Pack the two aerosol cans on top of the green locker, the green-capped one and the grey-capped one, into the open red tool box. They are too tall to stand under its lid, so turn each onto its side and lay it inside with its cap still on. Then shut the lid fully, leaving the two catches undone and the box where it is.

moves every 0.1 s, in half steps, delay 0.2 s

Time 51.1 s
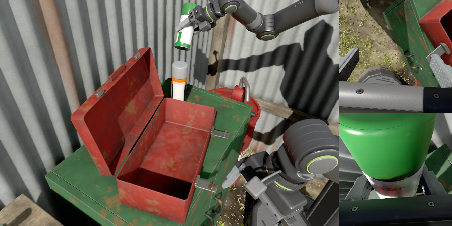C538 R513593497430567526570555547065e608592518 L538619319473596507455481588110e618599321

R500522380453526495500
R501534382457526493500
R499542383459524494500
R496544385461522493500
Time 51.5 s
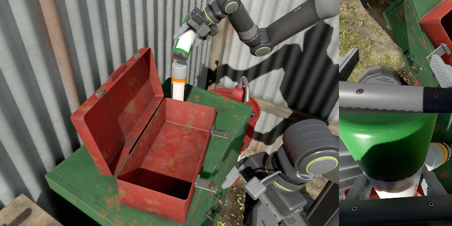C538 R512595472437576514578562509065e596599495 L538619319473596507455481588110e618599321

R489544386460522491500
R486544388463522492500
R483544387464520491500
R481542388464520491500
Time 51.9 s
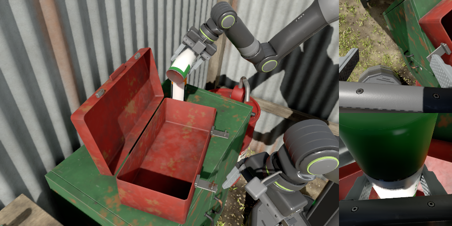C538 R509606446444583501580555477065e594605472 L538619319473596507455481588110e618599321

R477542389464520491500
R478542390463520489500
R479538396465520488500
R483534406469518490500
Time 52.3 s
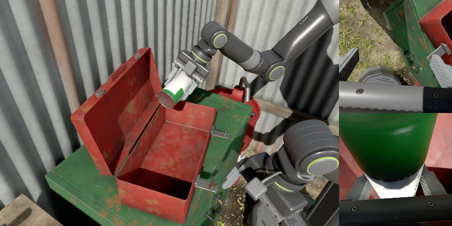C538 R504617421450585487579538451065e593604454 L538619319473596507455481588110e618599321

R487526426474514492500
R491516449480512493500
R497506479
R501498497497502499500
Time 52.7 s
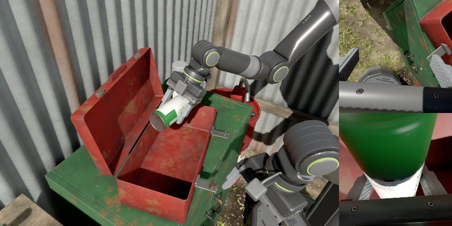C538 R500624401455585475573520435065e590600444 L538619319473596507455481588110e619599321

hold
hold
L503498501
hold
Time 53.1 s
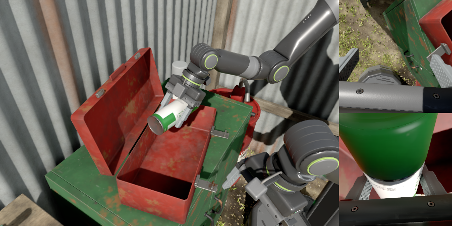C538 R500625399455585473572517433065e590599442 L538619319473596507456481588110e619599321

R503498505
R502498508
hold
hold
hold
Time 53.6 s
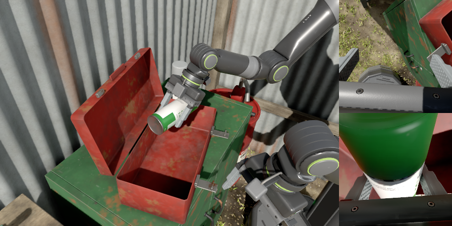C538 R500625400455585473572517433065e590599443 L538619319473596507456481588110e619599321

R503526501498500501500
R502558499
R503582501
R503590501
R505590501
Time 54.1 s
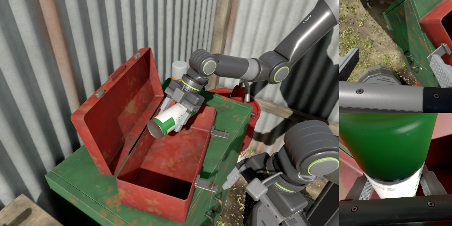C538 R499632400455585473572517433065e591600443 L538619319473596507455481588110e619599321

R505582501
R504566502
R504550502
R504532502
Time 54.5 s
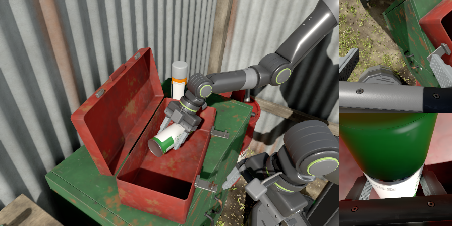C538 R499652400455585473572517433065e593602443 L538619319473596507455481588110e619599321

R505520501500500500515
R505508501
R505504501500500500500
hold
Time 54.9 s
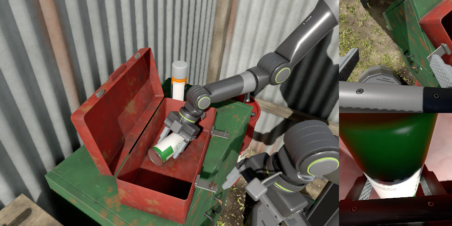C538 R499661400454585473572517433065e592601443 L538619319473596507456481588110e619599321

hold
hold
hold
hold
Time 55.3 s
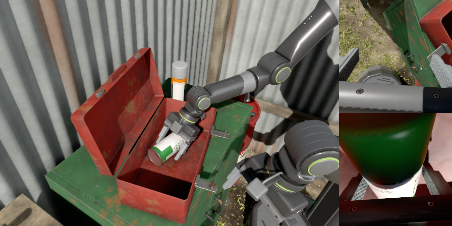C538 R499661400454585473572517433080e591601442 L538619319473596507456481588110e618599321

hold
R504472502
R504440502
R503412501
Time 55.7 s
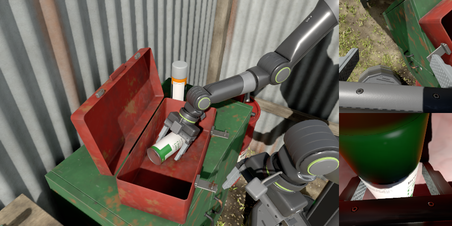C538 R499661400454585473572517433080e592601443 L538619319473596507456481588110e618599321

R503398501
R502390503503498501500
R503392510506494503530
R510408529520482507500
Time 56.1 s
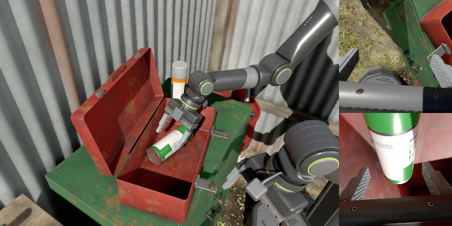C538 R500644400454585473572517433080e593602443 L538619319473596507455481588110e619599321

R516430551536470509500
R521448564543464510500
R525460567543464510500
R528466569544464509500
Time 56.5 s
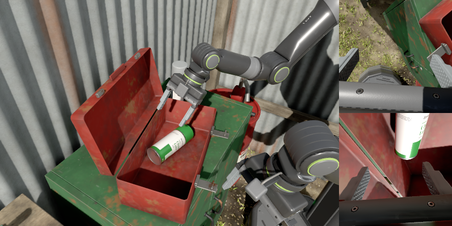C538 R501624405453586479579530446080e591601444 L538619319473596507456481588110e619599321

R531470570546464508500
R533476573547464505500
R534482575546464503500
R537488576546466503500
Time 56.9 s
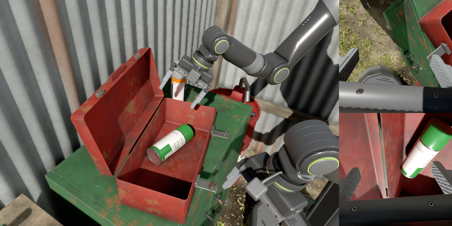C538 R507616420451587495586548483110e594604447 L538619319473596507456481588110e619599321

R537494576546466503500
R534504575546466503500
R532514574546466503500
R527522570547466505500
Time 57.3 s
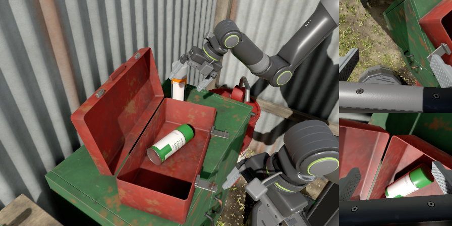C538 R514613436447584511584549524110e600609452 L538619319473596507456481588110e618599321

R523530568546466508500
R521536564544468509500
R521540560545468511500
R519540553545466511500
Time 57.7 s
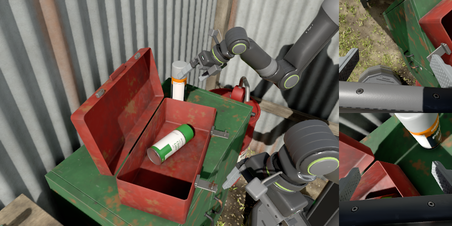C538 R520618452439575525571538560110e612616458 L538619319473596507456481588110e618599321

R520540546544466512500
R519532540538470510500
R516526535532476507500
R512518528525482504500
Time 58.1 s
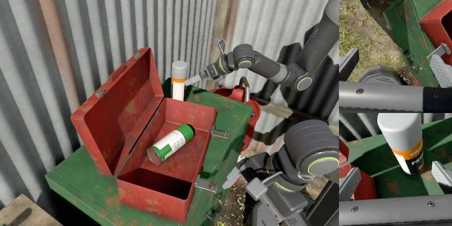C538 R524627464426560531549517585110e630622465 L538619319473596507456481588110e618599321

R508512521517488502500
R504504511508494502500
R504500502503498501500
hold
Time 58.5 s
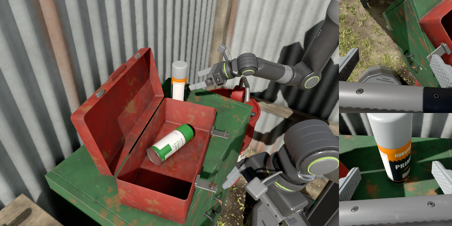C538 R526632470420551530536501593110e639623471 L538619319473596507456481588110e618599321

hold
hold
hold
hold
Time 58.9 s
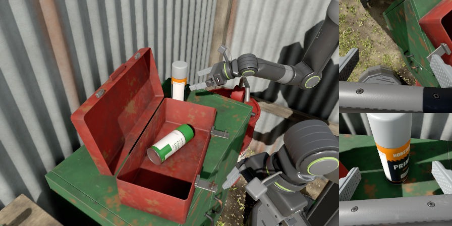C538 R527632471419551530535500594110e640623471 L538619319473596507456481588110e618599321

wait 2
R485514506
R468530512
R453542518
R445548520
R447544519
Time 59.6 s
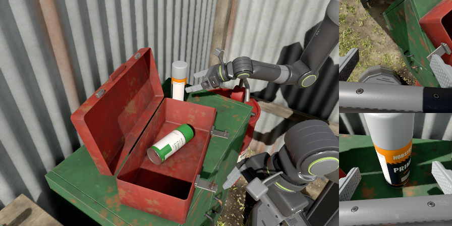C538 R522637472419551530535500594110e637623473 L538619319473596507456481588110e618599321

R454534517
R465524516
R474518511
R487508505
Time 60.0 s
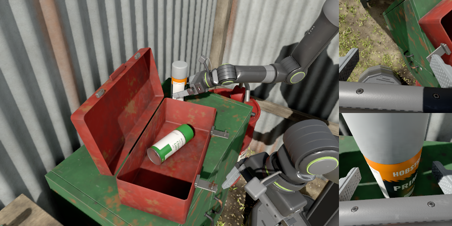C538 R510646476419551530535500594110e627620476 L538619319473596507456481588110e618599321

R497500502
hold
R504498500500500500460
R504498500500500500460
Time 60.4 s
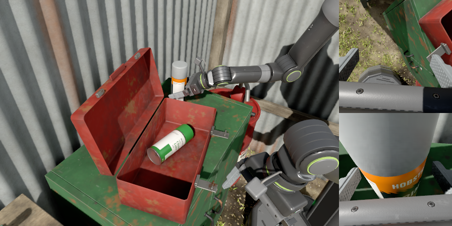C538 R507648478419551530535500594110e623619477 L538619319473596507456481588110e618599321

R502498499500500500460
R502498499
hold
R503498501500500500460
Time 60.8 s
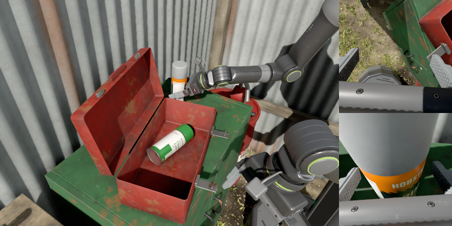C538 R507648477419551530535500594108e623619477 L538619319473596507455481588110e618599321

R503498501500500500460
R503498501500500500460
R503498501500500500490
R503498501500500500490
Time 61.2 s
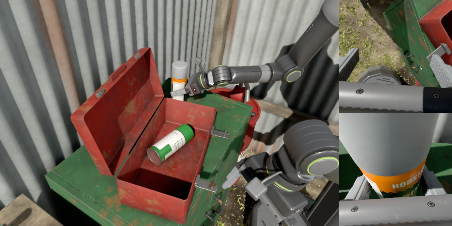C538 R507648477420551530535499594065e623619477 L538619319473596507455481588110e618599321

R503498501500500500490
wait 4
R501470497496502500500
R499440494493508500500
R495410484486514499500
R500394472476522498500
R505392458465528495500
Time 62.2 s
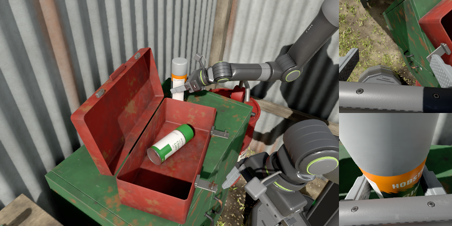C538 R506642477421552531538502593065e622619477 L538619319473596507456481588110e618599321

R510400446459530494500
R513414435456532491500
R511428427453532490500
R504440419453532490500
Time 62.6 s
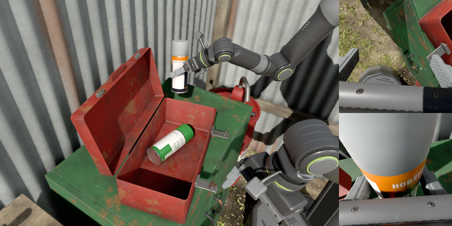C538 R507621469429563531555522581065e610615473 L538619319473596507455481588110e618599321

R497452411454534492500
R488464403454534492500
R480472398456534491500
R479476396456534491500
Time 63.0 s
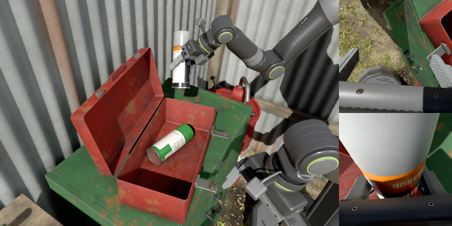C538 R508609451441578522574541553065e596607462 L538619319473596507455481588110e618599321

R481478395456534491500
R485476395456536488500
R488472396456536488500
R493468400457534486500
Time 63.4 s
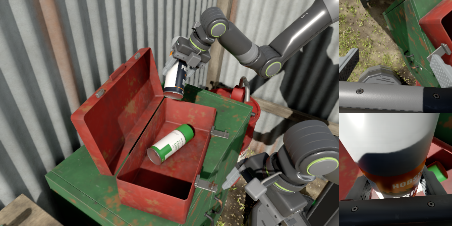C538 R503605428452587508587547516065e586597449 L538619319473596507455481588110e619599321

R497464400457534486500
R496460398457536486500
R495458396458536483500
R495456396458534483500
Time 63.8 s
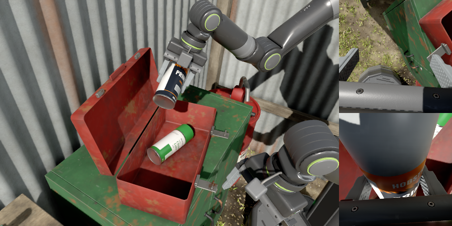C538 R500599405462592491591535478065e578585439 L538619319473596507455481588110e619599321

R495458399459534485500
R494462411462530487500
R495466424468526489500
R496474442474520492500
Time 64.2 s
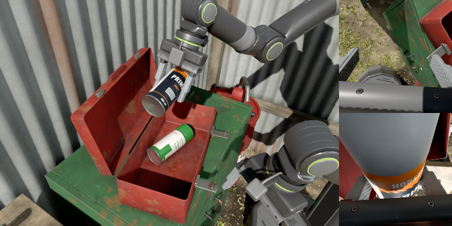C538 R498591382469591472583512446065e573572431 L538619319473596507455481588110e619599321

R499480462481514495500
R500486484489508497500
R502492499
hold
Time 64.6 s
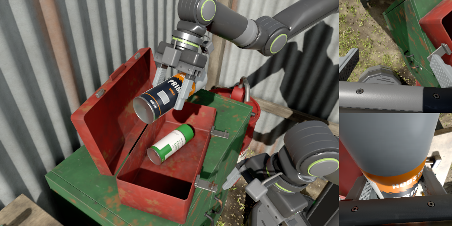C538 R497586368470586460574494433065e572565426 L538619319473596507456481588110e619599321

hold
R505496504
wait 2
R506496506
hold
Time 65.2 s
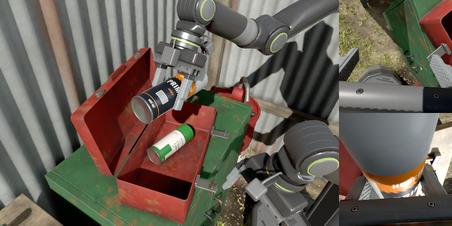C538 R497585367470586458573492432065e572565426 L538619319473596507456481588110e619599321

R506496506
hold
hold
R505498504 L504500502
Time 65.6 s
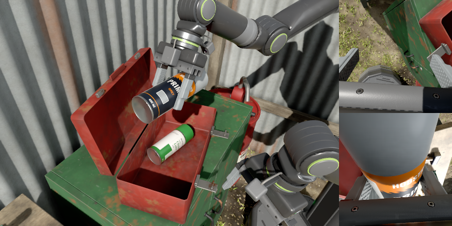C538 R497585367470586458573492432065e572565426 L538619319473596507456481588110e619599321

R505506504e496500500 L504510502e494508501
R505520504e496514500 L502522503e494520501
R504532502e496524500 L502534503e494530501
R504542502e497530499 L501542502e497536502
R505544504e497534499 L504546502e497538502
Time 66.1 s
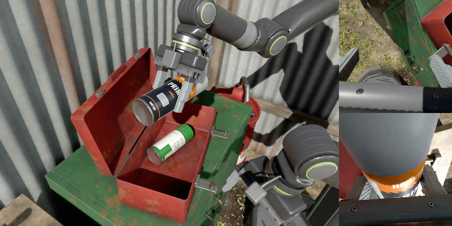C538 R497588367470586459573492432065e572568426 L538622319473596507455481588110e619602321

R505538504e496532500 L504540502e495536503
R505532504e496528500 L502536503e494536501
R505532504e496528500 L502536503e494536501
R504534502e496528500 L504536502e494536501
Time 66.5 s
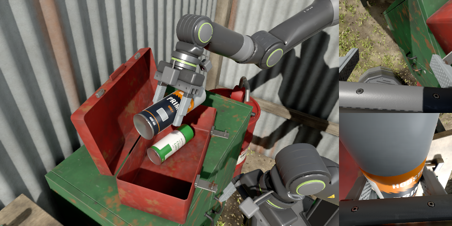C538 R497599367470586459573492432065e572577426 L538632319473596507455481588110e619611321

R504536502e496530500 L504538502e494536501
R505536504e496530500 L501538502e494536501
R505536504e496530500 L501536502e494536501
R505534504e496530500 L504534502e494536501
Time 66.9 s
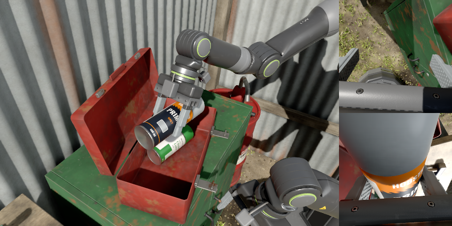C538 R497607367470586458573492432065e572586426 L538641319473596507456481588110e619620321

R505534504e496530500 L504536502e496536500
R505534504e496528500 L504536502e494536501
R504534502e496528500 L502536503e494534501
R504532502e496528500 L502536503e494534501
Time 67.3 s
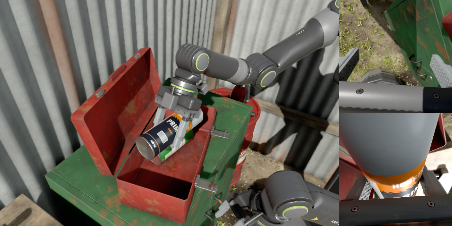C538 R497616367470586458573492432065e572595426 L538650319473596507456481588110e619629321

R504526502e493526500 L501530502e493532500
R505516504e493518500 L503518501e490526499
hold
R505496504
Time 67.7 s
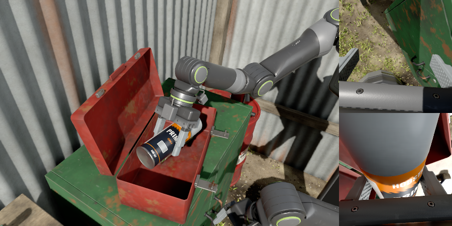C538 R497624367470586458573492432065e572603426 L538658319473596507456481588110e619638321

hold
hold
L502500503
R502502503
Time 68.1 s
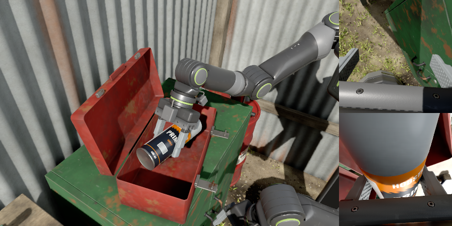C538 R497625367470586458573492432065e572605426 L538659319473596507456481588110e619639320

R499526503
R498554501498500501500
R498580501
R501592502
